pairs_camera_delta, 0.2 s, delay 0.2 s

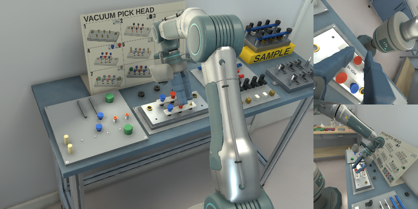R 92 -12 1130, 27 95 14, -48 25 -84, 30. Camera 824, 11 -73 -67

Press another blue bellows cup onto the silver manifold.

position x=-56 y=-12 z=-35 rotation rx=+3.9 ry=-0.7 rz=+7.1
